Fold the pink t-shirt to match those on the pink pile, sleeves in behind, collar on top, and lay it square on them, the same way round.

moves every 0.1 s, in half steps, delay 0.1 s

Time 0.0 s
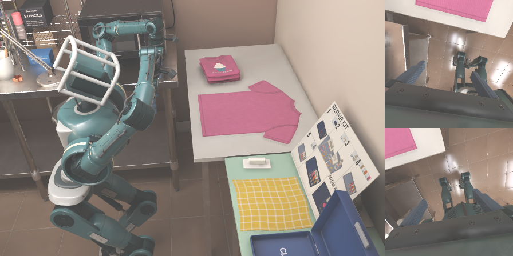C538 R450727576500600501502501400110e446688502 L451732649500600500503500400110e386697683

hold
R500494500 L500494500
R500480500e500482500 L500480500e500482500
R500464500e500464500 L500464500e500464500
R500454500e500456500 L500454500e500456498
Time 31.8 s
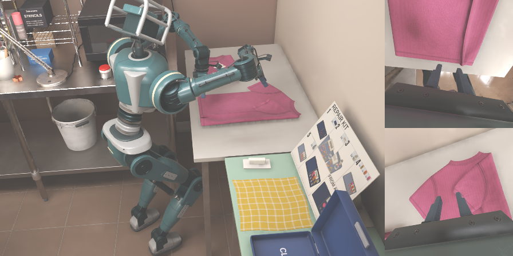C538 R579772678550586510504509400034e542707600 L499776660500599483504483402035e463709735

R515500446500510500500 L509500475500510500500 B500500524
R514500448500510500500 L509500475500510498500 B500500524
R514500448500510500500e500494461 L507500475498510500500 B500500524
R514500450498510500500 L509500475498508500500 B500500523
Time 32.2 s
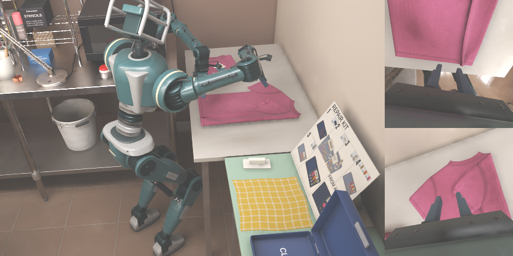C538 R579772678550586510504509401034e546708599 L499776660501599483503483402035e460709733

R512498451498510500500 L509500477500508500500 B500500522
R512500451500510500500 L507500477500510500500 B500500521
R513500454500508500500 L507500477500510500500 B500500521
R513500456500508500500 L507500477500508500500 B500500520
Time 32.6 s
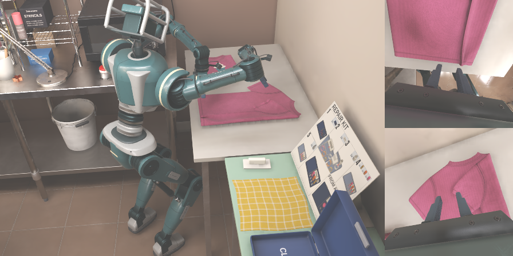C538 R579772677550586509503509400034e548707599 L499776660500598482503482402035e456710731

R510500457500508500500 L508500481500508500500 B500500519
R510500459500508500500 L508500481500508500500 B500500518
R511498463500508500500 L508500481500506500500 B500500517
R509500465500506500500e497498473 L505500483500506500500 B500500516
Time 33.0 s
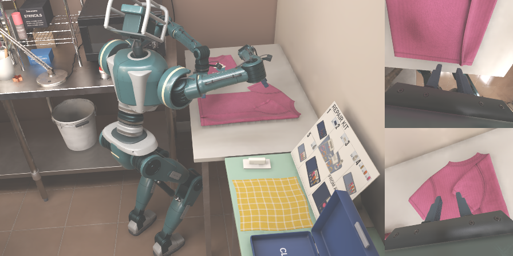C538 R579772677550586509503509400034e550709598 L499776660500598483503483402035e454711729

R509500467500506500500 L505500485500506500500 B500500515
R508500471500506500500 L505500487500506500500 B500500513
R507500473498506500500 L504500489500504500500 B500500512
R507500475 L504500489500504498500 B500500511
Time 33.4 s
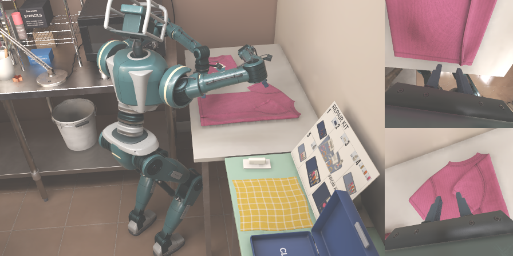C538 R579771677550586509503509400034e552709598 L499776660500598483503483402035e452712727

R506500481500504500500 L504500489500504498500 B500500509
R505500483 L504500491500504500500 B500500508
R505500485500502500500 L501500494 B500500507
R502500488500502500500 L501500496500502500500 B500500505
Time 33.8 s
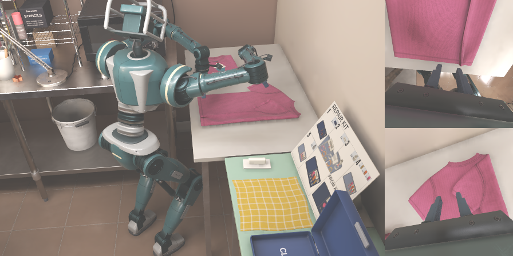C538 R579771677550586509503509400034e553710598 L500776660501599483503483402035e451712726

R502500492500502500500 L501500496 B500500503
hold
L500500498
R500500500
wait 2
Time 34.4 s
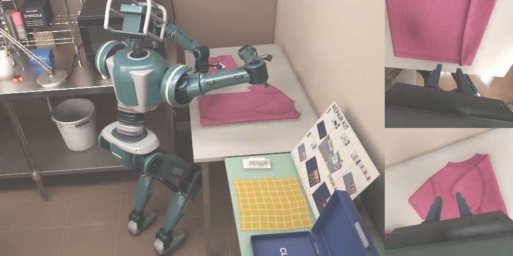C538 R579772676550586509503509400034e553710598 L499776660501599483503483402035e450712725

R500500510500500502500 L499504506
R502502523499500504500 L499508514502500500500
R502504533497500505500 L500512520504500501500
R501506537496498509500 L499514524
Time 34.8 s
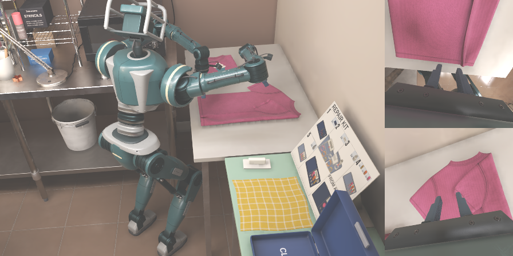C538 R579772680548587509503508400034e553710600 L499777662501599484503484401035e450712726

R503508545496498511500 L498516530504500501500
R504512554496500511500 L497520536506500499500
R504516562495498513500 L498524542506498499500
R503520566495498515500 L499526547506498499500
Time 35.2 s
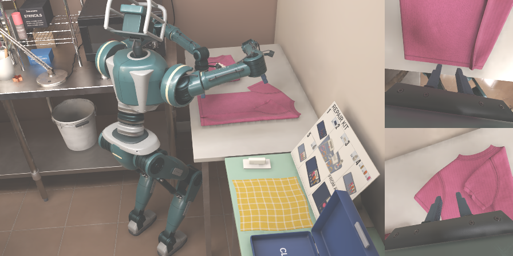C538 R580774691540591506503505400034e553710612 L499781669500599488503488401035e448713729

R503526566495498517500 L498528551508500500500
R506530564495498517500 L498530553508500502500
R504532560495498517500e480524582 L498528551508500502500
R505532556497500518500 L496528550508498502500
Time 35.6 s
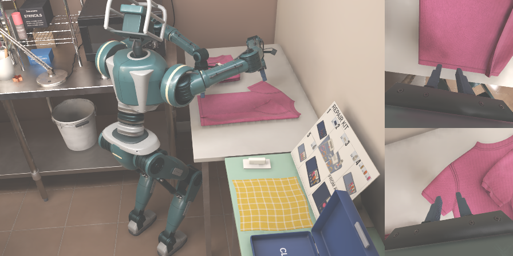C538 R581780705527596502504501400034e551714629 L498788680500600493504493400035e445716733

R505534548499500516500 L497524544506498499500
R505538538499500514500 L499520538506500499500e487500512
R505536527500500510500 L500518533e493498507
R504532523500500508500 L499514524504500501500
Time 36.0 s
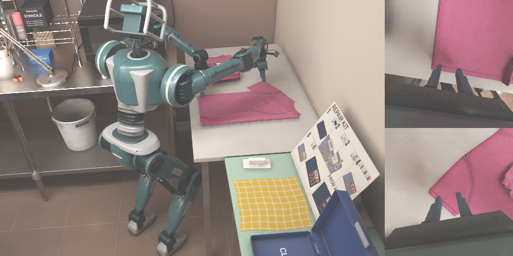C538 R582787715515599501505500400034e545722645 L498793689500600498504498400035e442717736

R503526517501500506500 L498512518
R502520513499500506500 L499508516502500500500
R502510509 L500504508
L500502502
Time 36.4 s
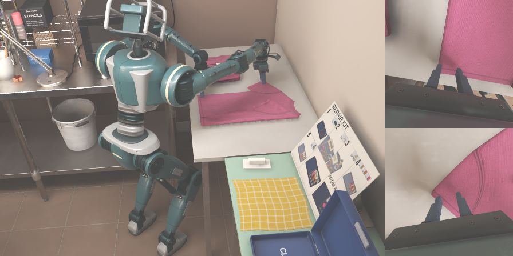C538 R582793719510599500505500400034e541728653 L498795694500600500504500400035e441717737

hold
hold
hold
R500502500 L500502500
R500506500 L500504500
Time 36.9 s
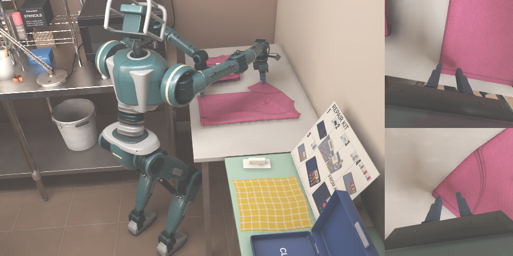C538 R582793719511599500505500400034e540729654 L498795694500600500504500400035e441717737

R498510502 L498508500
R497512504 L498510500
R497514504 L496512501
R499514504 L496514501
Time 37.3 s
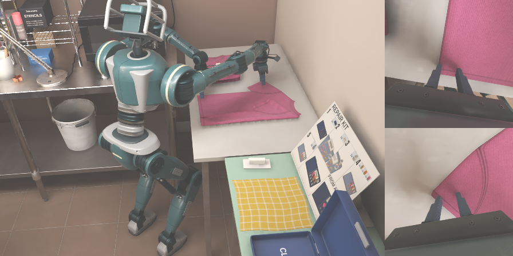C538 R582795719511599500505500400034e539730654 L497797694500600500504500400035e441718737

R499514504 L498514502
R499512504 L498512502
R500510502 L498508500
R498508502 L498506500
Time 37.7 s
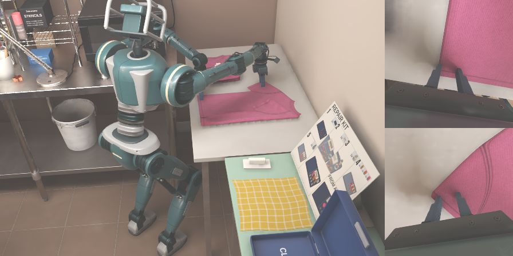C538 R582798720511599500505500400034e538732656 L497800694500600500504500400034e441720738

hold
hold
hold
R498508498500500500497 L500504498500500500496
R499508496500500500490 L501504496500500500490
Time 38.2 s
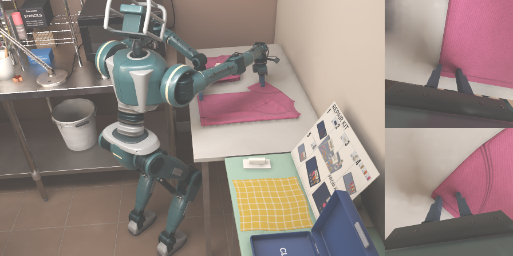C538 R582798720511599501504500400034e538732656 L496800694500600500504500400034e441720738

L499504496
R501508494498500502497 L500504498502500500497
R502508492 L501504496
R500508492498500500496 L501504496500500500496
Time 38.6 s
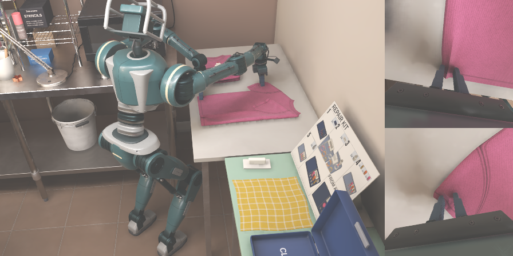C538 R582798720510599501505501400022e539732655 L496800693500600500504500400022e441720737

R500508492 L499504496
R502508492498500500495 L499504496500500502495
R502508492 L501504494
R502508492498500502496 L501504496500500500496
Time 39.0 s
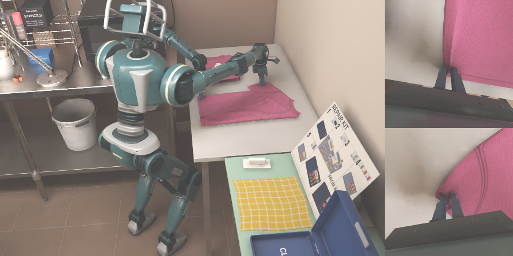C538 R581798719511599501505501400013e540731653 L496800692500600500504500400013e441720737

R502508492 L501504496
R501506494500500500497 L501504496500500500497
R502506492 L501504494
R502506492498500500500 L499504494
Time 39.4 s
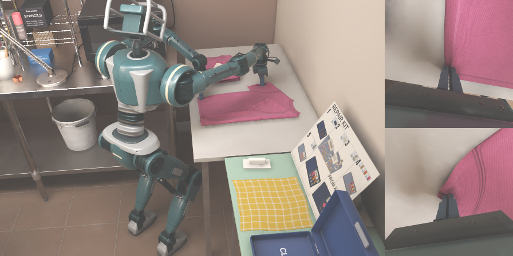C538 R582798718510599501505501400003e541731652 L497800691500600500504500400005e442720737

R502506492 L499504494
hold
L501504496500500502490
R501508496
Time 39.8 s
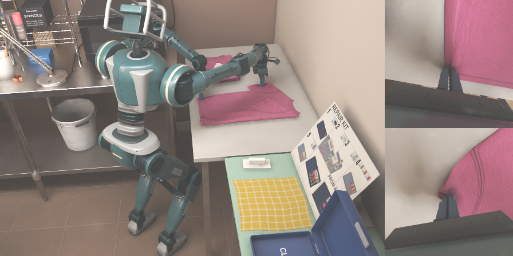C538 R582798717511599501505501400003e542731651 L497800690500600500504500400004e442720736

hold
hold
hold
R499494494500500500500 L500498498
R496482491502500500500 L498492498502500500500
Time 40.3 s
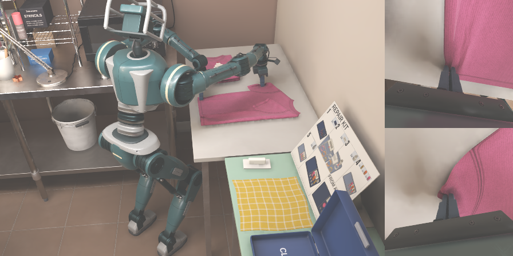C538 R582798717511599501505501400003e542731650 L497800690500600500504500400004e443720736

R498474489504500501500 L499490496504500499500
R498474489504500501500 L501490496504500499500
R500474488504500501500 L501490496504500501500
R502472488505500503500e512476472 L501490496504500501500
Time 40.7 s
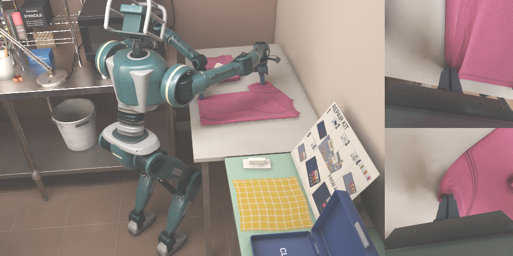C538 R581793714510599503505503400003e546727645 L497798689500600502504502400004e443719735

R503468484505500503500 L501488494504500501500
R502466480506500501500 L499488494504500501500
R501464476506500501500 L500488492506500501500
R501462474508500502500 L500486490506500499500
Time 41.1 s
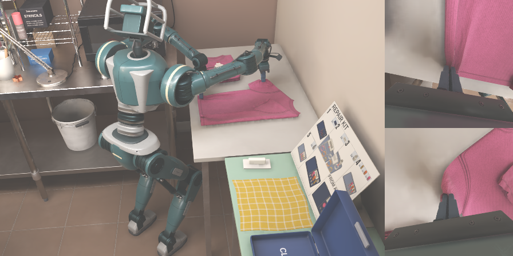C538 R581786711509599508505507400003e549722638 L497796688500600505504505400004e444717734

R502462468507500504500 L500486490506500499500e509480485
R503462464507500504500 L500486488508500502500
R502464458510498502500 L501486486508500502500
R503466452510498502500 L501486484508500500500
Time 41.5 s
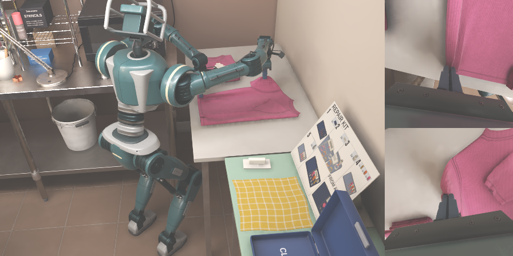C538 R582778704507599513505513401003e552718626 L497793686499600510504510401004e446713730

R504468448509500504500 L500488480508500500500
R503474444509500504500 L500490480508500502500
R502482439512500502500e502496419 L502494480508500502500
R502488437512500502500 L502496480508500500500
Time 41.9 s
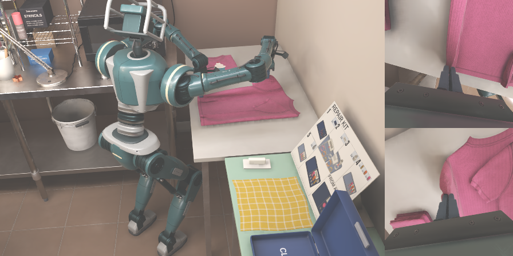C538 R582771692505598521505521402003e555716610 L497790682499599516504516401004e450711726

R503494435509500504500 L500498480508500500500
R504502438509498504500 L500500480508500500500
R504512440511498504500 L502504480508500500500
R503518442511500504500 L502506480508500502500
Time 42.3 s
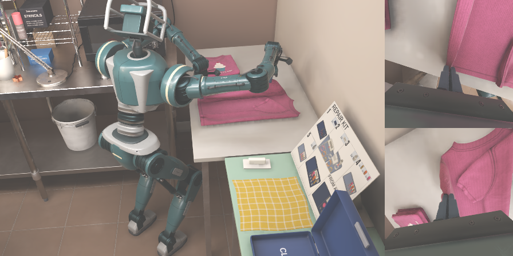C538 R583770678503595530505529405003e554718592 L497789677499598522504522402004e453710720

R503524445510500502500 L500508482508500502500
R502528449508500502500 L499510484508500500500
R501530455507500504500 L501510486508500500500
R502532460509500504500 L501510486506500501500e514514480
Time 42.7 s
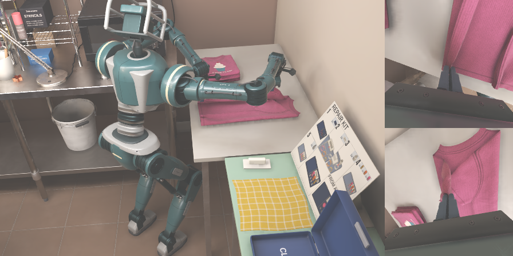C538 R584775666502593537505537407003e550723578 L497791673499596528504528404004e457710714

R503532466508498502500 L500512488506500501500e513524486
R502534470508498502500 L502512490506500499500e510524490
R501532476508500502500 L500510492506500499500e508520491
R500530480506500501500 L500510492e508520491
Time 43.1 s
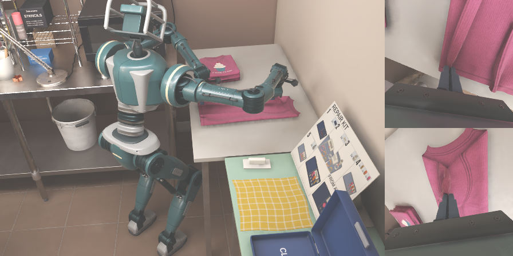C538 R584782658500590543505543410003e546727570 L497793670499595532504532405004e459714711

R499528484506500501500 L501510494504500501500e507528495
R501526486505500503500 L501510496504500501500e506540499
R500524488 L499508496504500501500e504540503
R502522490504500501500 L500508498504500499500e501538504
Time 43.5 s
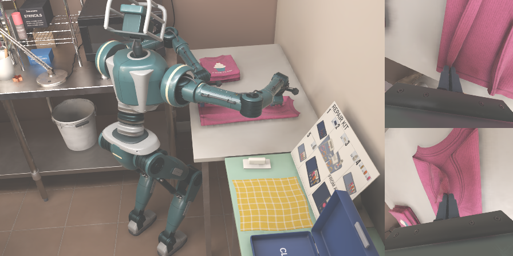C538 R584788654498588547504547412003e544729566 L498796669498594535504535406004e461720710

R500520490504500501500 L500508498504500499500e502538500
R500520492504500501500 L500508498e502534500
R501510496 L500504498502500500500e500520498
hold
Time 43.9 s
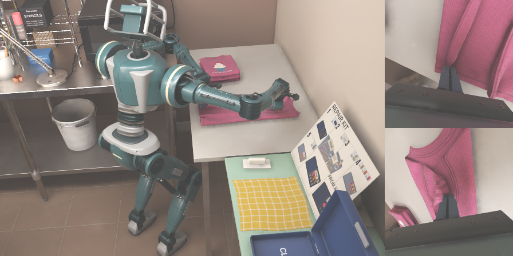C538 R584793652498587550504550413003e543730565 L498797668499593537504537407004e461728711

R500500500
hold
hold
R500498500496500499506 L500498500498500500510
R500498498492500498511 L500498498496500501500
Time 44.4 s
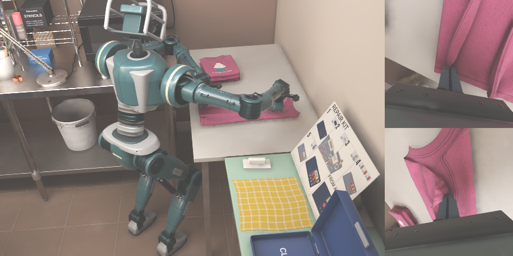C538 R585793652498587550504550413003e543730565 L498797668498593537504537407005e461729710

R500496498492500500500 L500498498494500501500
R500498498492500500508 L500498498494500499506
R500498498490500500500 L500498498494500499500
R500498498490500500507 L501498496494500501506
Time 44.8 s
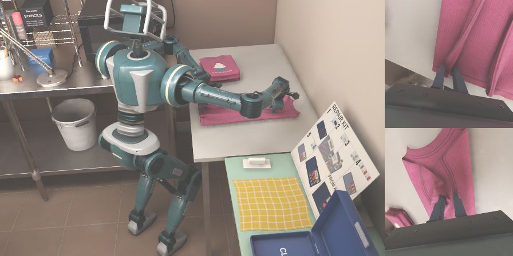C538 R585793652498590544504544410021e544729566 L498797668499594533504533406020e460729712

R500500498492500498500 L499498496494500501500
R501500496490500498500 L499500496494500499500
R500502492486500499500 L500502490490500498500
R501502486484500501500 L501502486486500499500
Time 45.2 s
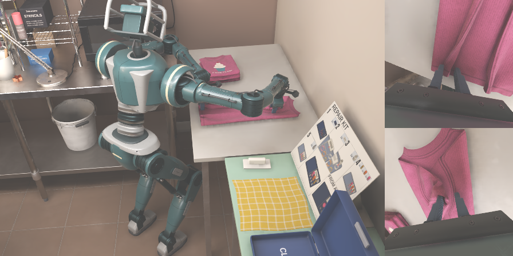C538 R585792651499593536504536407028e545729568 L498797666499596529505529404026e460730714

R500504478482500500500 L502500480484500501500
R499504473482500498500 L501502474482500500500
R498502469482500498500 L500502469482500498500
R500502467482500498500 L502502470484500499500
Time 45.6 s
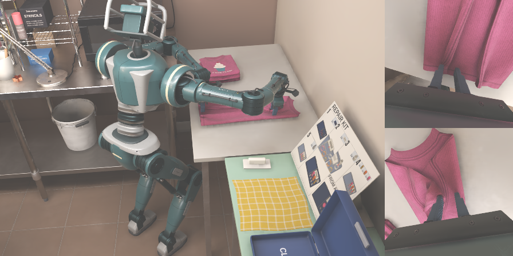C538 R584793646499597524504524403028e546728570 L498797662499599516505516401026e458733716

R500502471482500498500 L501502476484500499500
R500502478484500499500 L502500480484500499500
R501494486486500499500 L503494486488500500500
R500486490490500500500 L502488490492500500500
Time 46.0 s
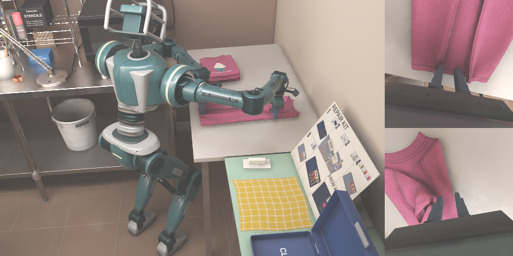C538 R584794640500599511504511401028e546728570 L498797656500600504505504400026e457736717

R499474494494500501500 L502478492494500499500
R501464494494500501500 L502470492494500499500
R501452494492500498500 L501460494494500501500
R501446496492500498500 L503454496494500501500
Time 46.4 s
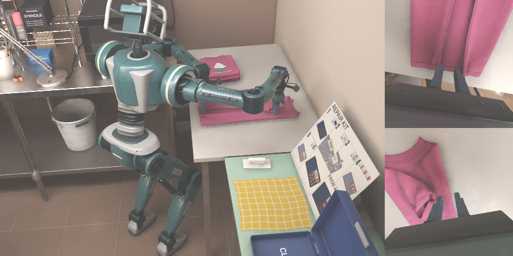C538 R585787638500600505504505400028e547727571 L499791654500600499505499400026e457735718

R501440496494500501500e502484509 L503448496494500499500
R500440498494500501500e503484507 L503448496496500499500
R500464498e503490507 L500470498
R500490498
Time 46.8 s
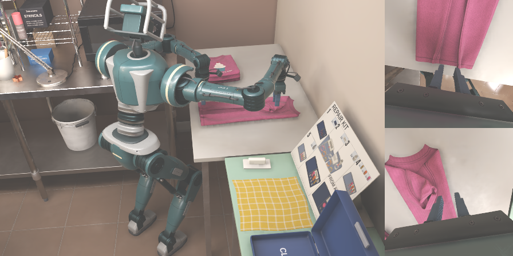C538 R584774638500600501505501400028e547724572 L499781654500600495505495400026e457731719

L502500500
hold
R500500502
R500500508500496500500 L499500496498500500500
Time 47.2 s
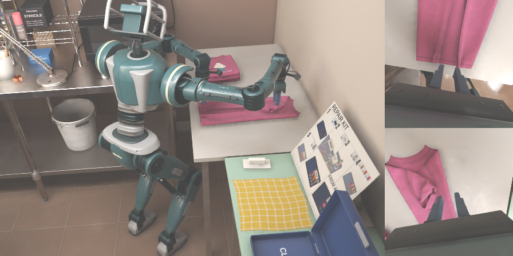C538 R584774638500600500505500400028e547724572 L499780654500600495505495400026e457731719

R501502515500492500503 L499500494496500499497
R503502517500490500500 L500500492496500499500
R502500521500488500504 L500500492496500501500
R503500525500484500500 L500502488494500501500
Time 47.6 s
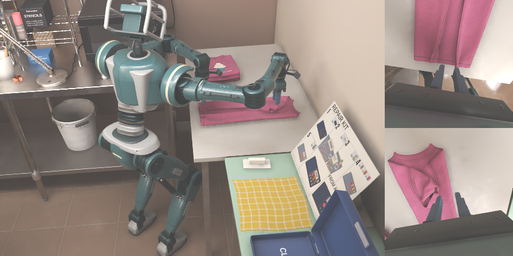C538 R585774641500600500511500401032e548723574 L499780652501600493505493400023e457731719

R505502527500482500503 L500502488494500499495
R504502531500478500500 L501502486494500499500
R503502537500476500503 L500502482492500500497
R504504540500474500500 L500504480490500500500
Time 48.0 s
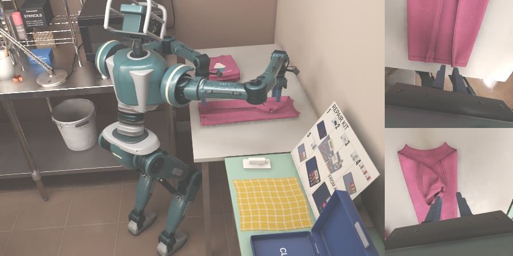C538 R586774647500600500526500403038e551722580 L499781649501599488505488401015e457733718

R504506542500470500504 L500506482490500500496
R504506542500468500500 L500506480490500500500
R504506544500466500503e508490540 L500506480488500500500
R502508539500466500500e507488538 L500508480488500500500
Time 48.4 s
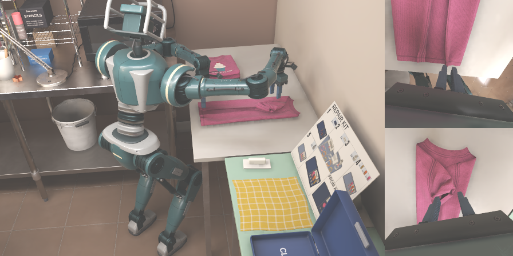C538 R587776657500600500547500412045e553721588 L499782645501598480505480402011e457736718

R503508537500466500500 L500510482488500500497
R504512533502466500500 L500514482490500498500
R502514531502468500500 L501518484490500498500
R501514527500472500500 L501518486490500500500
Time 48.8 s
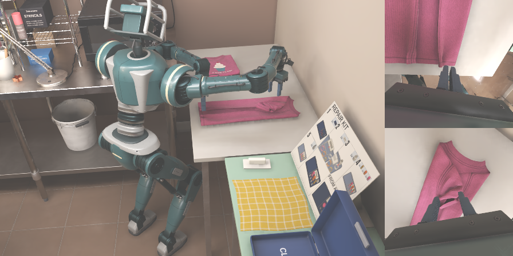C538 R587778665500600500569500427045e554720596 L499785641501596472504472404005e456740718

R502514523500476500500 L500518490492500500495
R502514519500478500500 L500518490494500499500
R501514515500480500500 L500516490494500499500
R500512512500484500500 L499514494494500501500
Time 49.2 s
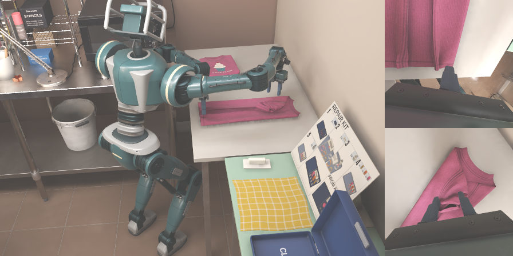C538 R587781669500600500581500441045e555721601 L499789638502594466504466406000e455745718

R500510510500488500500 L501512496
R500508508500490500500 L501510494496500499500
R501506506500490500500 L499508494
R499504504
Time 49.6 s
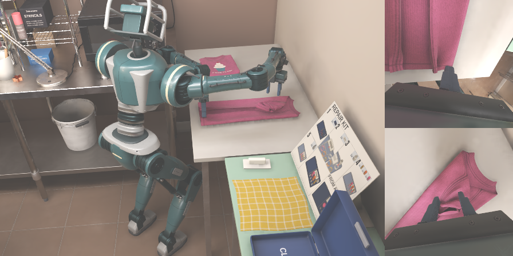C538 R588783672500600500586500450045e555722604 L499791637502593463504463407000e455747718

L500502500
hold
hold
R489514504500496500496 L500506500
R480528510500490500492 L500514500
